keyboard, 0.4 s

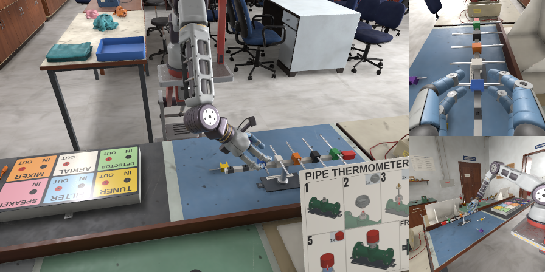R 178 587 705, 74 65 15, 19 2 -98, 41, tips 18 -29 146, 18 29 146, -18 29 146, -18 -29 146. Base. Camera 681, 0 59 81, 100 0 0

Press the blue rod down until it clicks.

> d12 r4 w2 x1
